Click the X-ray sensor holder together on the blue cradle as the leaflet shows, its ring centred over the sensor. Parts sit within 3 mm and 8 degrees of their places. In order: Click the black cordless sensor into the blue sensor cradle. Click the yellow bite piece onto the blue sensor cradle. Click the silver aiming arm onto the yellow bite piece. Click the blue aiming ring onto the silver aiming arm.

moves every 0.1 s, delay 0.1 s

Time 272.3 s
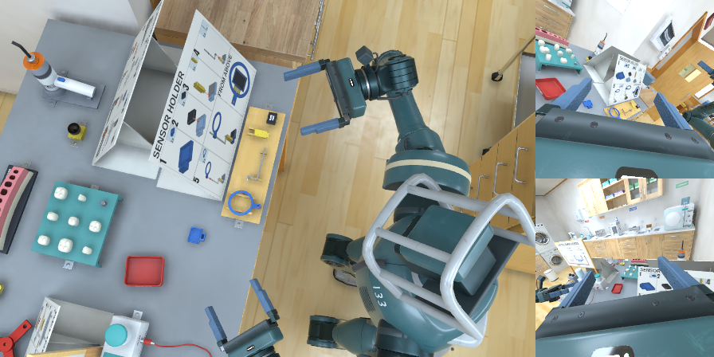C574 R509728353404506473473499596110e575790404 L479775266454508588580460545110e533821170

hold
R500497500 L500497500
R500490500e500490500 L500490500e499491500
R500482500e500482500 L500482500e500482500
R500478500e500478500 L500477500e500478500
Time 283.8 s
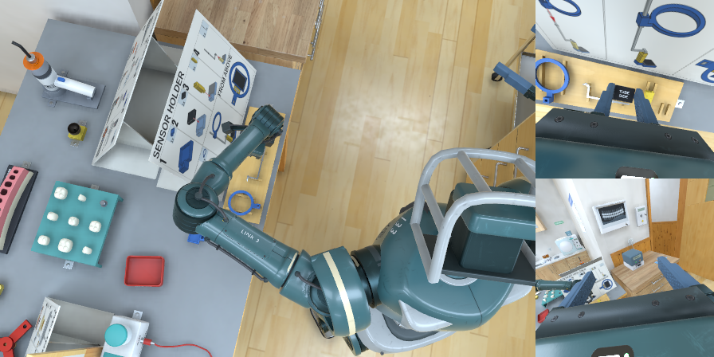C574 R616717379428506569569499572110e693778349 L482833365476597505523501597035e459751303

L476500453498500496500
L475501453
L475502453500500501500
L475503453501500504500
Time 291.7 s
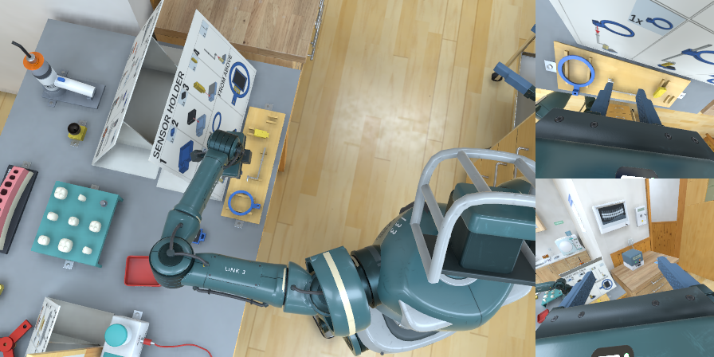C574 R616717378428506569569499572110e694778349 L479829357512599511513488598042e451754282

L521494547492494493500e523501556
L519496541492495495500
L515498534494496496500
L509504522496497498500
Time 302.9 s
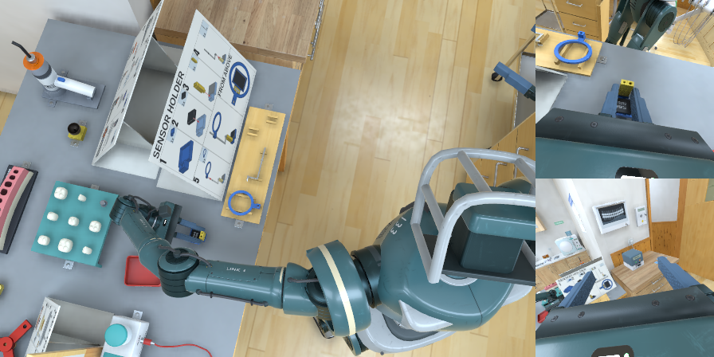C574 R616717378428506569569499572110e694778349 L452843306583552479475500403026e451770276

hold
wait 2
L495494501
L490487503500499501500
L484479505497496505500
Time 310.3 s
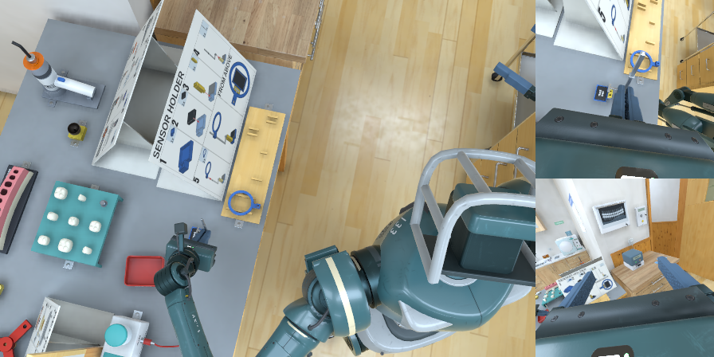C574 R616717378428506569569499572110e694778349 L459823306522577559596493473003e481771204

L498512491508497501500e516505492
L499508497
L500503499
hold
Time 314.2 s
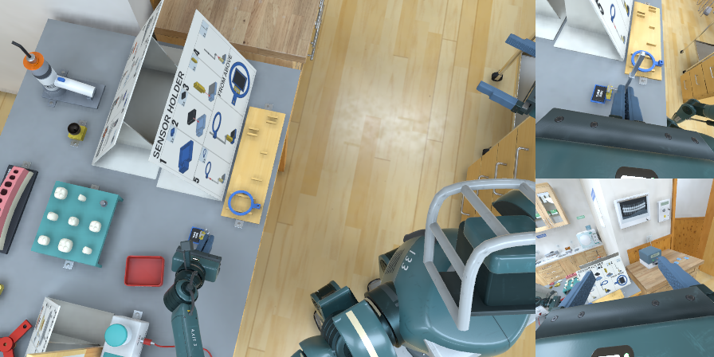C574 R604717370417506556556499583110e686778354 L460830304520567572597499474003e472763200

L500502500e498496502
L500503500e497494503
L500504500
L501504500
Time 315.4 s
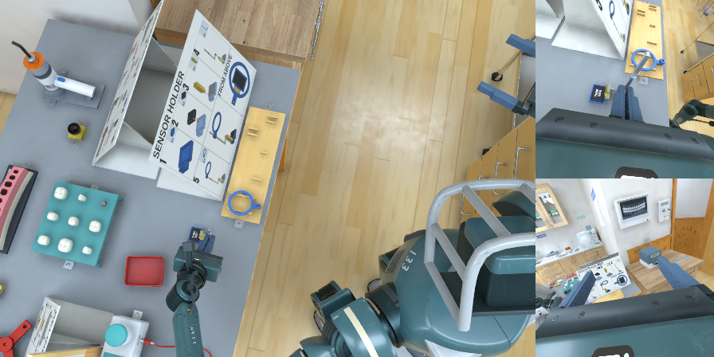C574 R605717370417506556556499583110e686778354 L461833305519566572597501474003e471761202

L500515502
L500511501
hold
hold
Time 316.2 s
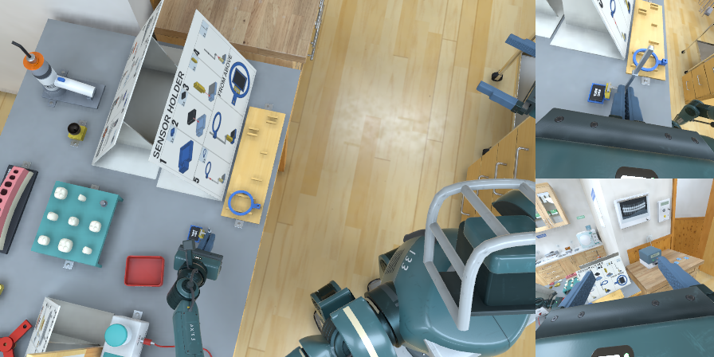C574 R604717370417506556556499583110e686778354 L460834305519567572597500474003e470760204

L501492500
hold
hold
L498501501502498499500
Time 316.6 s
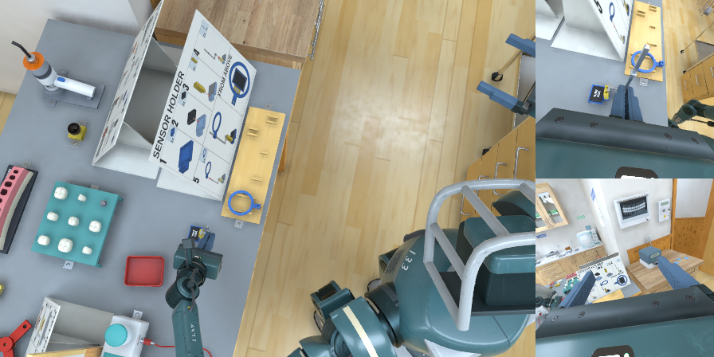C574 R604717370417506556556499583110e686778354 L461832305520567571597499474003e470760203

L497502502504496499500
L497503502503496499500e499498500
L498503501502497499500
hold
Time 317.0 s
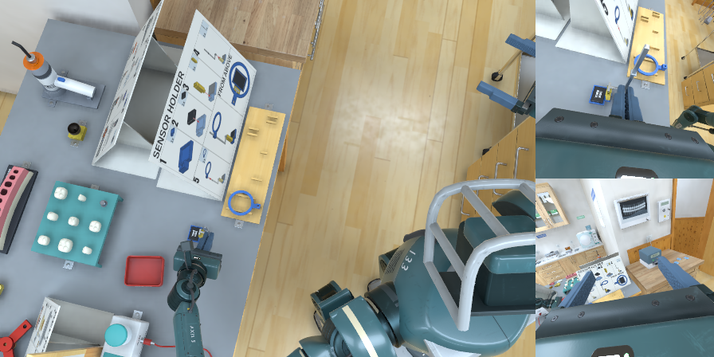C574 R604717370417506556556499583110e686778354 L460833306517564575598499479003e470760203

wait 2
L501500500
L501501500
L501502500e497497503
L501503500e496496503
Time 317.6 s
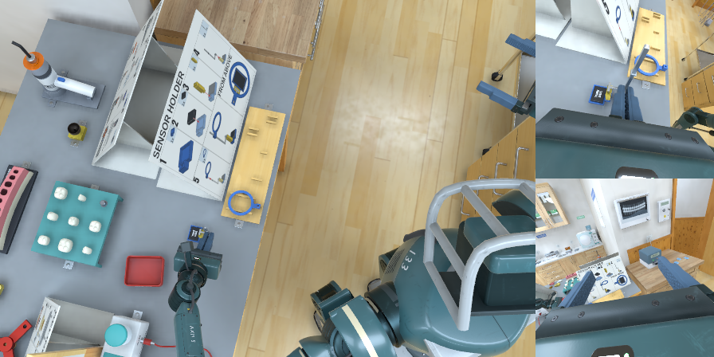C574 R604717370417506556556499583110e686778354 L460833306517563575598499479003e470760203

L500504500e498497503
L500504500
L500503501
L500503500
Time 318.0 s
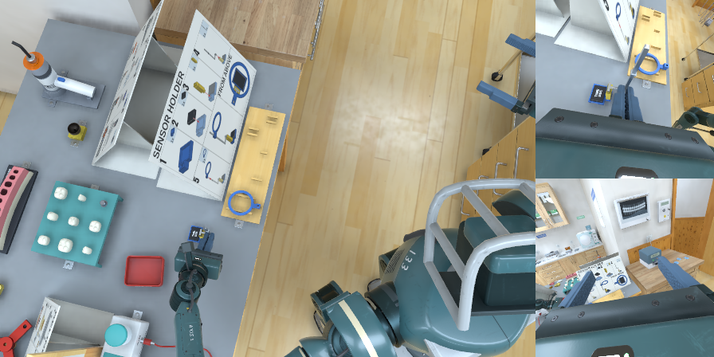C574 R604717370417506556556499583110e686778354 L460835306517564575598499479003e469759204

hold
hold
hold
L500504502
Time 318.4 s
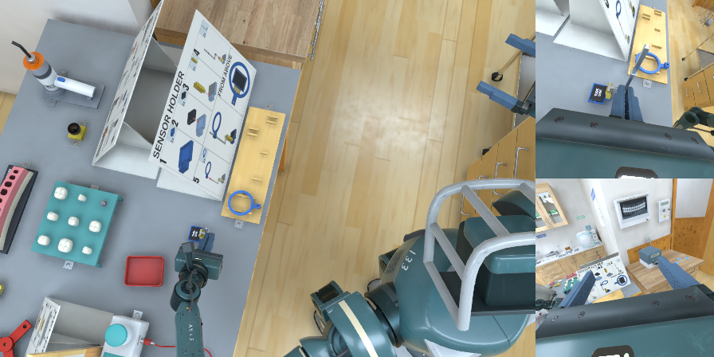C574 R604717370417506556556499583110e686778354 L460835306517564575598499479003e469759205

L501509503
L501511503
L500513501
L500513501498500499500
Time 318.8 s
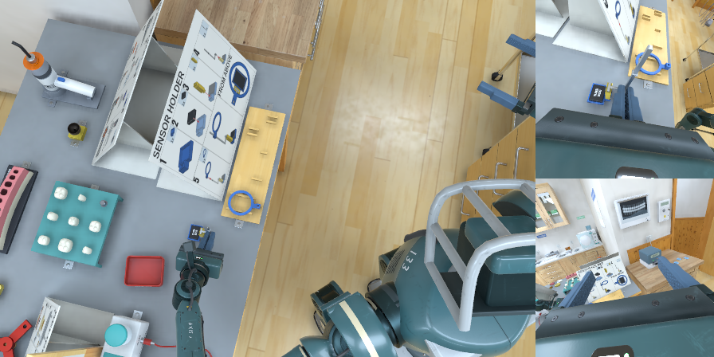C574 R605716370417506556556499583110e686778354 L460836307516562576598500479003e468759207

hold
hold
hold
L500506499
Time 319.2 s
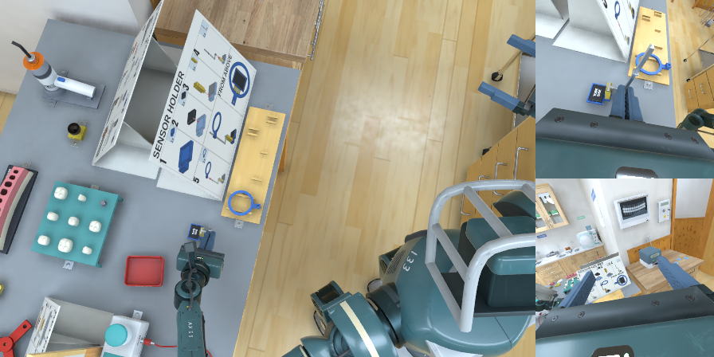C574 R605717370417506556556499583110e686778354 L460837307516562577598501479003e468759207

L500500499
L500495500
L501491499
L500492500
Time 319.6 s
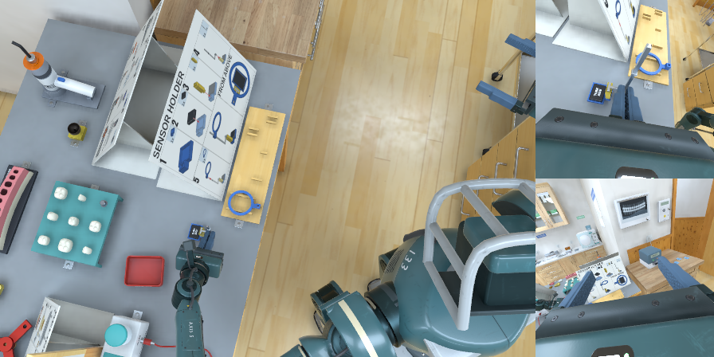C574 R604717370417506556556499583110e686778354 L460836307517564575598499479003e468759206

L500497500
hold
hold
L500504500
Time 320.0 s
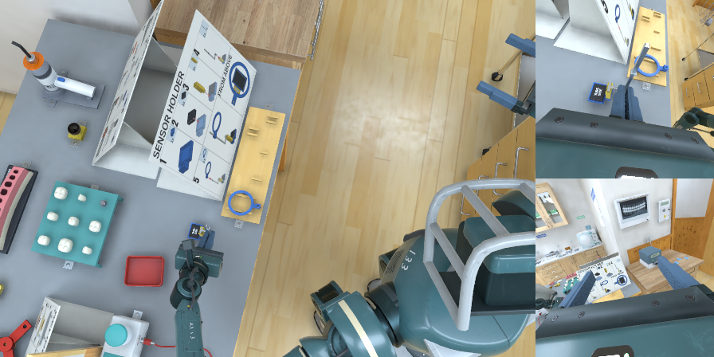C574 R604717370417506556556499583110e686778354 L460834307517564575598499479003e469759205

L500508500
L500507500
L500505499
L500503499
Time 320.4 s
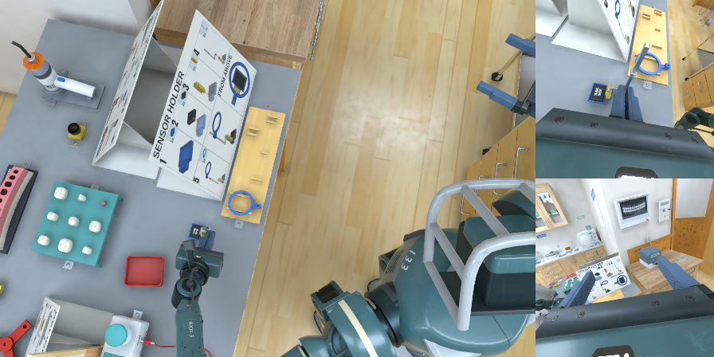C574 R604717370417506556556499583110e686778354 L460836307517563575598499479003e468759206

L500503500500500500515
hold
hold
hold
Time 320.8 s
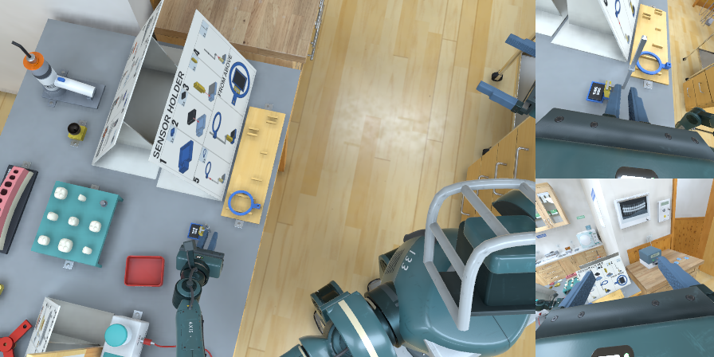C574 R604717370417506556556499583110e686778354 L460837307516563576598499479018e468759207

hold
hold
L499495493
L497490487499499499500
L497486483498498498500
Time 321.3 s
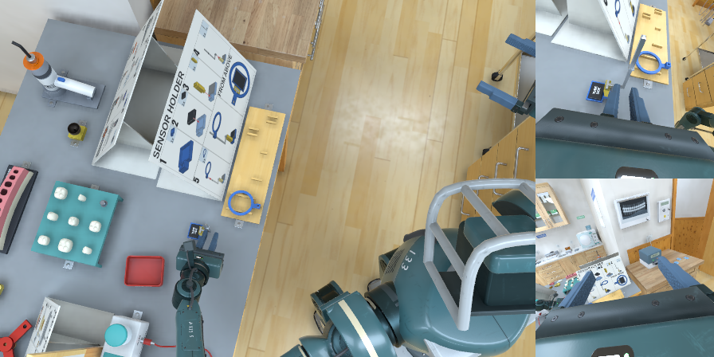C574 R604717370417506556556499583110e686778354 L460836306517563575598499479018e469759205

L498485482497496497500
L501487485494494496500
L506490489492492495512
L509493494492491494500
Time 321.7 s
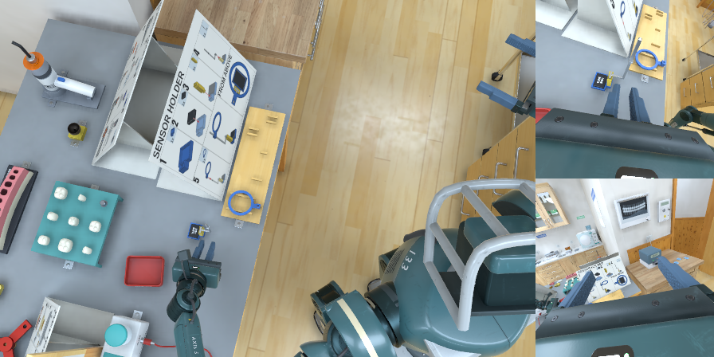C574 R604717370417506556556499583110e686778354 L459830299515567573599494485018e474758197

L512496498493490494500
L513498502493490495500
L513499503493491495500
L513500504493490495500
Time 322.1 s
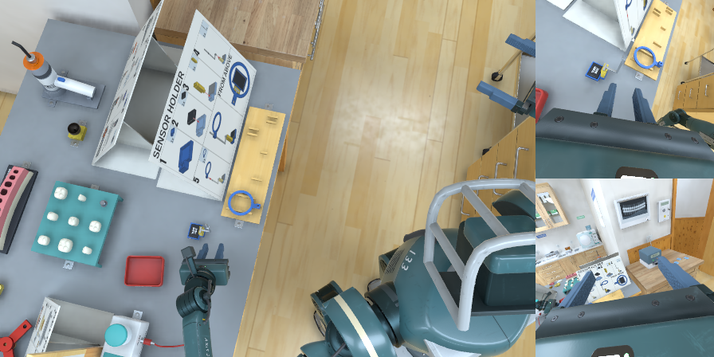C574 R604717370417506556556499583110e686778354 L464828298510574567599486500030e475755196

L512501505493489495500
L512501506492489495500
L511500508492488495500
L511500509492487496500
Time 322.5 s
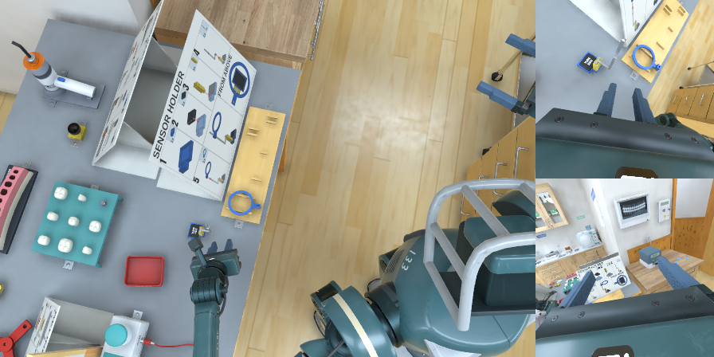C574 R604717370417506556556499583110e686778354 L469828300506580559597480517030e473755198

L512500510492485496500
L512499512492483496500
L511499514491482496500
L512499515491481497500
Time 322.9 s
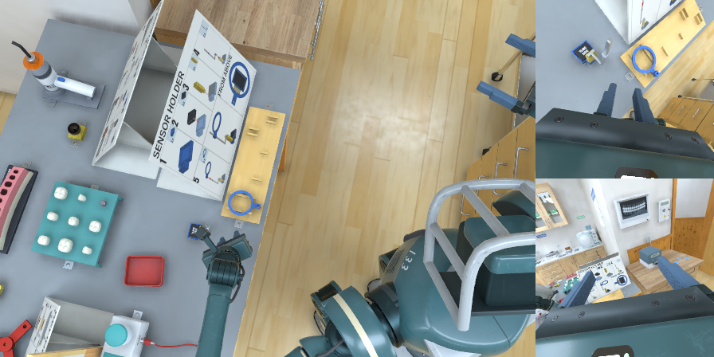C574 R604717370417506556556499583110e686778354 L474828304498587550589479540030e468757206

L513498516491479498500
L514498518491477499500
L514498521491475500500
L515497524492474501500
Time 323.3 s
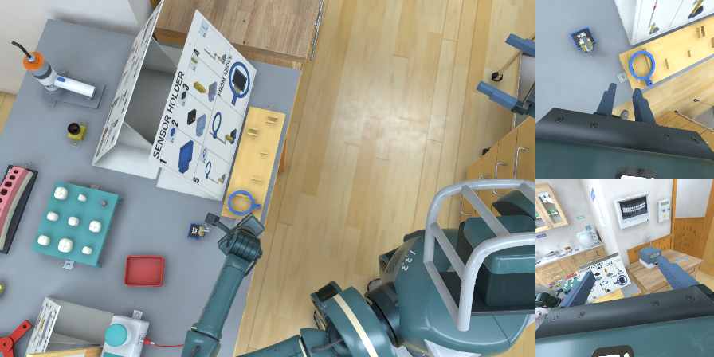C574 R604717370417506556556499583110e686778354 L480827311487593535572484568030e462760223

L516497526492473502500
L516498526493475503500
L515500524495479504500
L510505516497485504500
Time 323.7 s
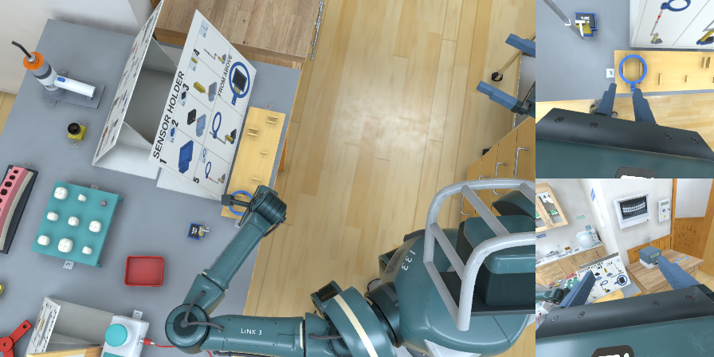C574 R604717370417506556556499583110e686778354 L486826322474595517541495591030e460763251

L505510508498490503500
L501508503
L500503501500499500500
hold
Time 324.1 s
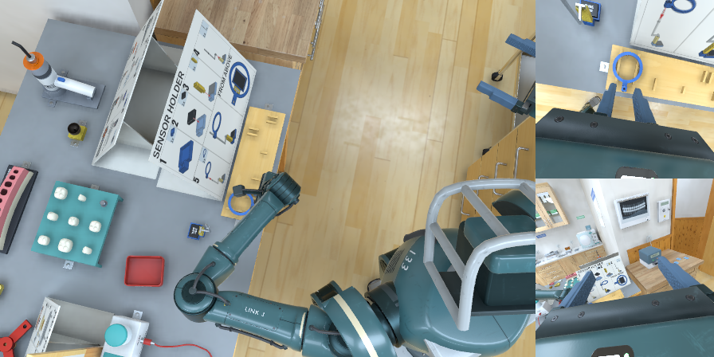C574 R604717370417506556556499583110e686778354 L489829327467594509525500597030e462766263

hold
L502513501500499500500
L503525502
L503530502500499500500
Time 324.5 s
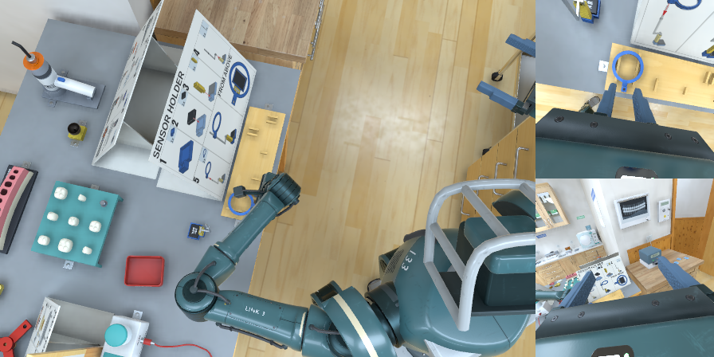C574 R604717370417506556556499583110e686778354 L489832327468594509524500597030e462767263

L502528501500498500500
L501523500e503508504
L501516500e502504503
L501509501
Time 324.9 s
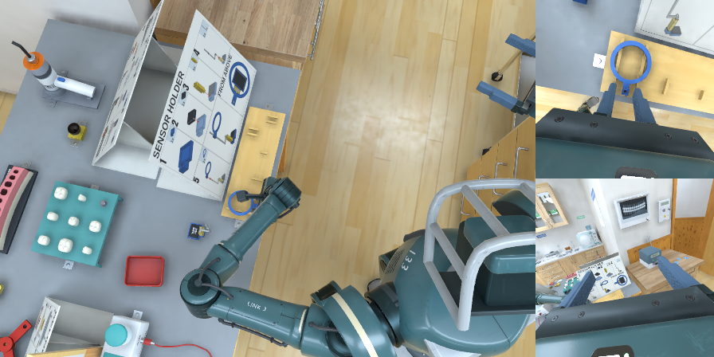C574 R604717370417506556556499583110e686778354 L490843328467594508523500597030e464772265

L500505500
hold
hold
L500500500
hold
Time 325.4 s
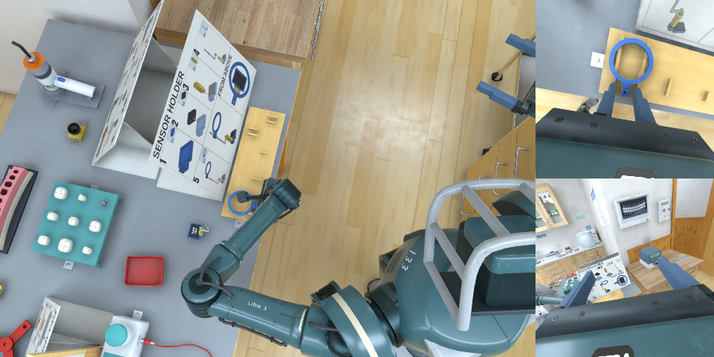C574 R604717370417506556556499583110e686778354 L490845328467594508523500597030e464773266

L500500500500500500470
hold
hold
hold
hold
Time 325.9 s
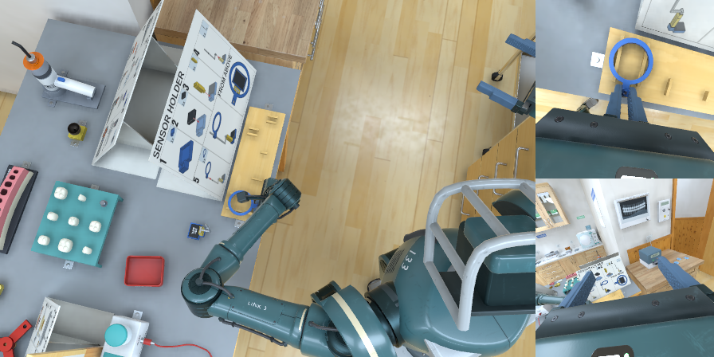C574 R604717370417506556556499583110e686778354 L490845328467594508523500597012e464773266

hold
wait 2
L500493500
L500484499
L498474498
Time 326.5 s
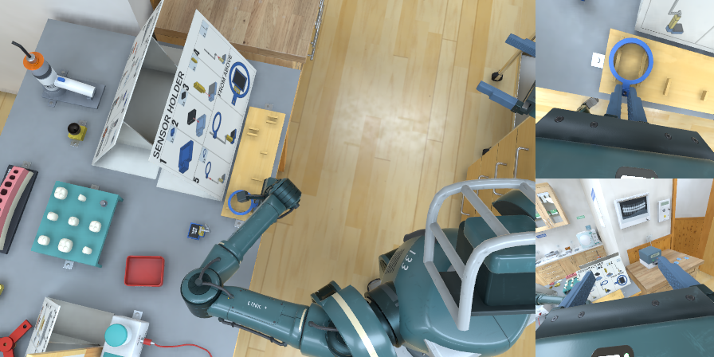C574 R604717370417506556556499583110e686778354 L490843328467594508523500597011e464773266

L494466495500501502500
L489459491499505506500
L483456487498508510500
L479456483498507509500e494477481
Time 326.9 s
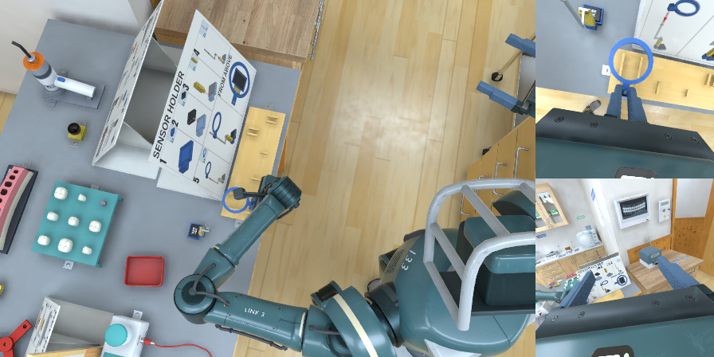C574 R604717370417506556556499583110e686778354 L486827325462592509528501596011e462767262

L477458480498504506500e493476473
L478462476499499501500
L480467472501496497500
L485479469502494494500
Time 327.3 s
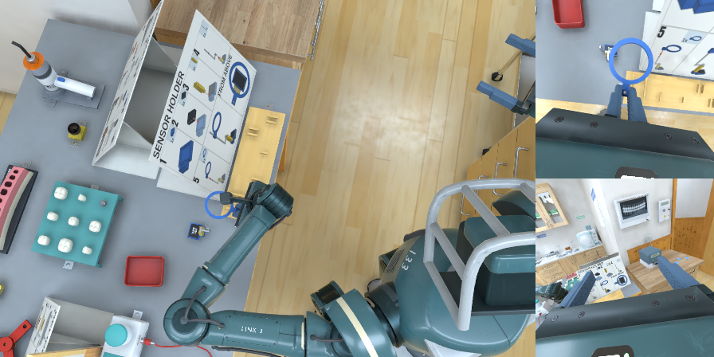C574 R604717370417506556556499583110e686778354 L477810316457590509530505595011e459757250

L491492469502493492500
L495502478501493493500
L498508488500495496500
L500507496500498498500
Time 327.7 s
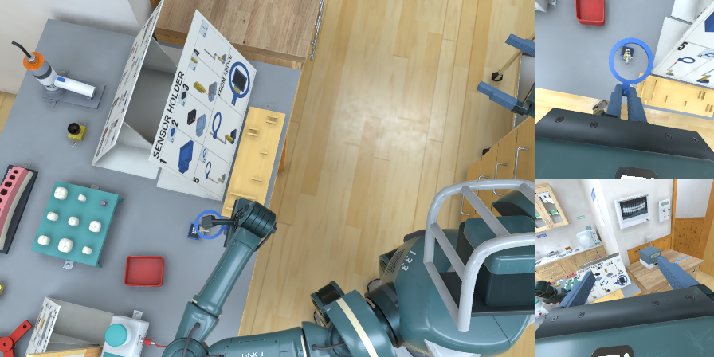C574 R604717370417506556556499583110e686778354 L473807304466594508521499598011e460756233

L500503499
hold
hold
L487500504499499500500
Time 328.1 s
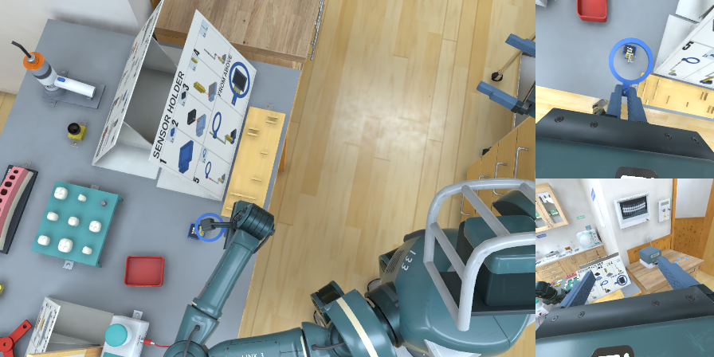C574 R604717370417506556556499583110e686778354 L473808304467594508521499598011e460756232

L474500509
L469501511499499500500
L470502510499499501500
L479503507
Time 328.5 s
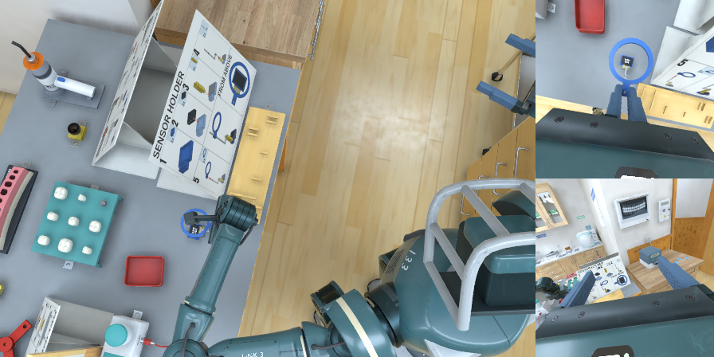C574 R604717370417506556556499583110e686778354 L463809307467594505519501598011e460756232

L489503504499500501500
L496502501
hold
L500500500
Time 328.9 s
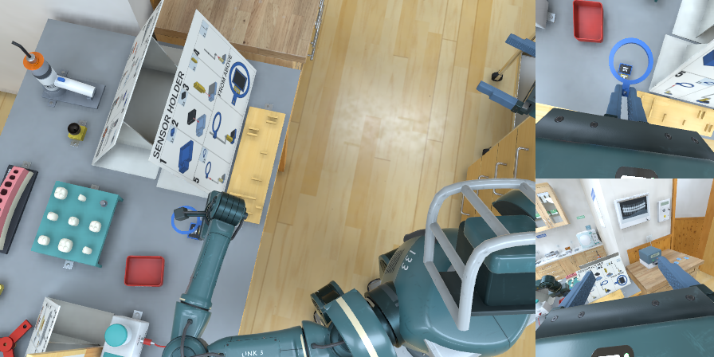C574 R604717370417506556556499583110e686778354 L458810309466594504519502598011e459757234

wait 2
L500501500
L500502500
L500504500
L500505500
L500505500
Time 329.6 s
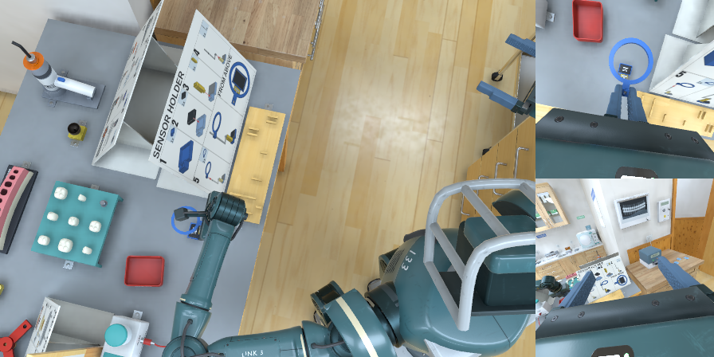C574 R604717370417506556556499583110e686778354 L458811309466594504519502598011e459757234

L500504500
L500505500
L500506500
hold
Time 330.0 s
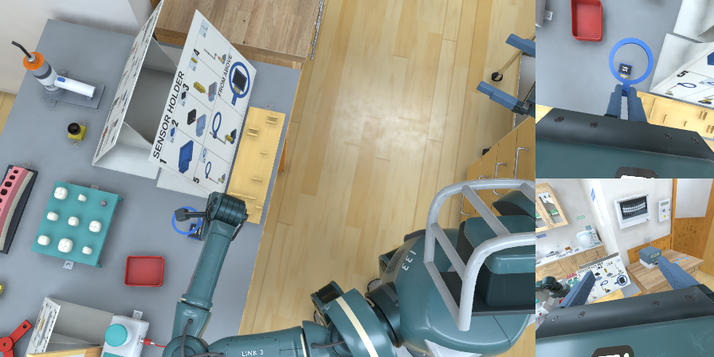C574 R605717370417506556556499583110e686778354 L458812309465594505519502598011e459757234

hold
L498505500
hold
hold
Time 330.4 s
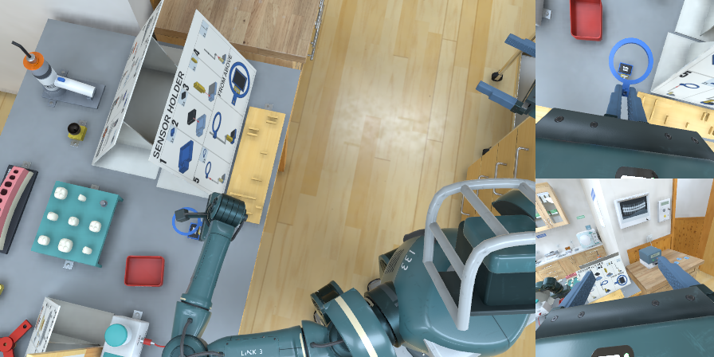C574 R604717370417506556556499583110e686778354 L458814309466594504519503598011e459758234

hold
L500507500
L500513500
L500517500
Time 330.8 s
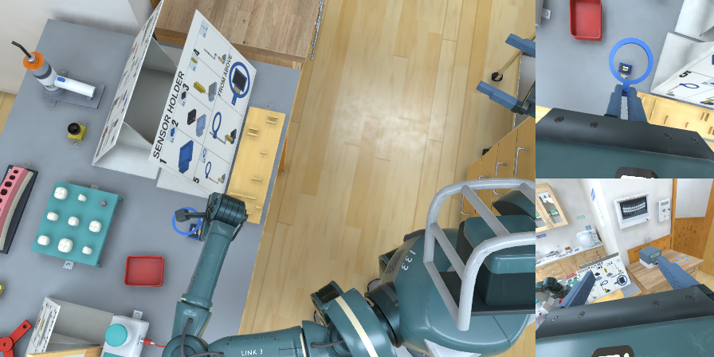C574 R604717370417506556556499583110e686778354 L458815309466594504519502598011e459758234

L500517500
L499514500
L499510500
L499510500
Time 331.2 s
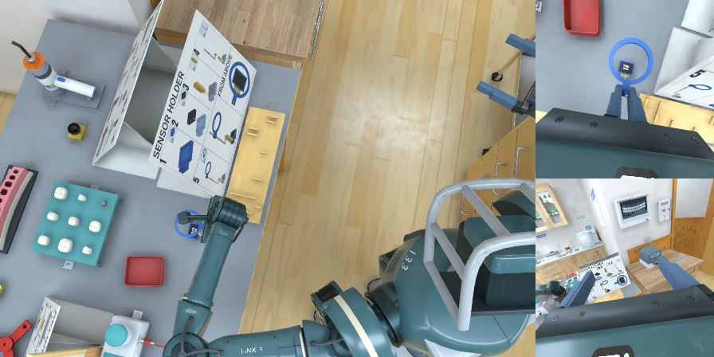C574 R604717370417506556556499583110e686778354 L458821309466594505519502598011e459760234

L497514500
L497514499
hold
hold
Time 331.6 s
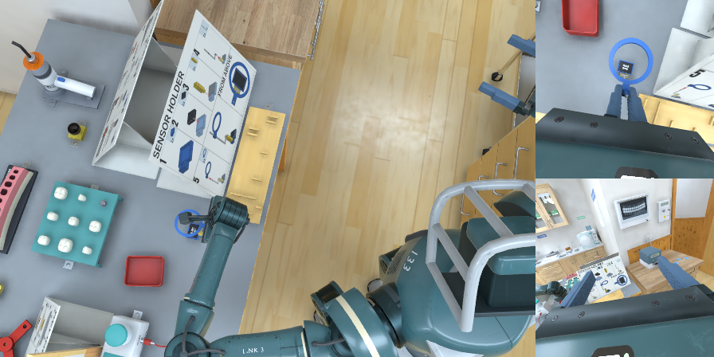C574 R605717370417506556556499583110e686778354 L458822309465593505519502598011e459760235

L498506499
L500500500
L500494500
L501490500e499492500
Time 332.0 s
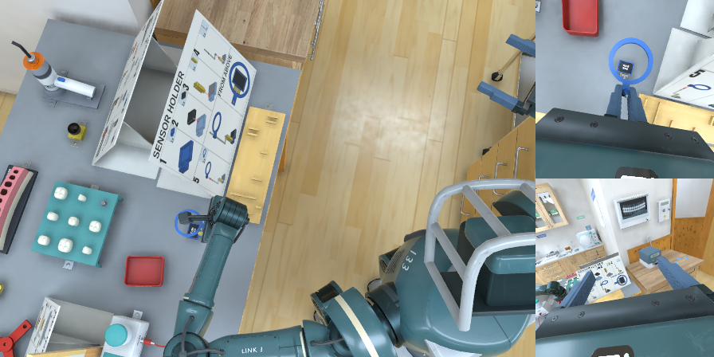C574 R604717370417506556556499583110e686778354 L458821309465594505519502598011e459760235

Le500495500
L500497500
hold
hold
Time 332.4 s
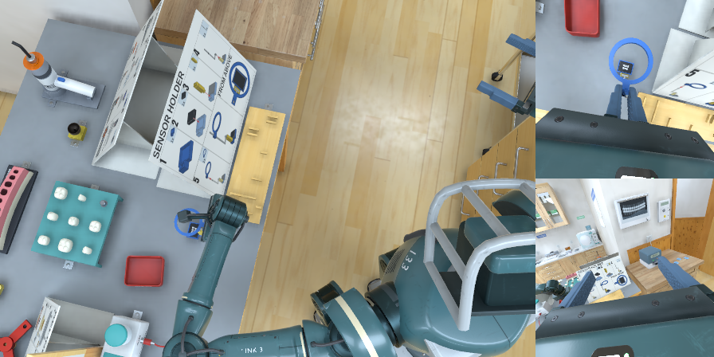C574 R604716370417506556556499583110e686778354 L459819309466594504519502598011e459759235

hold
L500503500
L500507500
L500507500
L500505500
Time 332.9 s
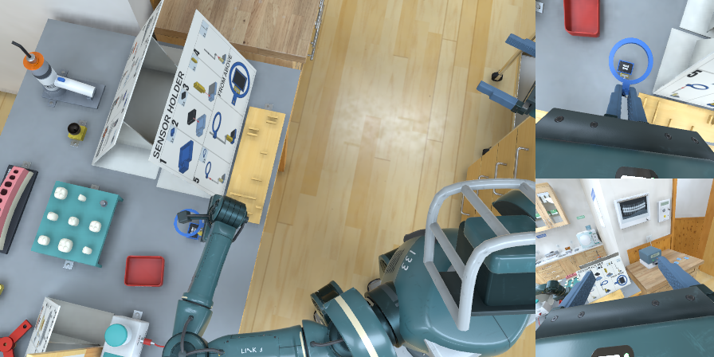C574 R604717370417506556556499583110e686778354 L458820309466594504519502598011e459759235

hold
L500501500500500500515
hold
hold
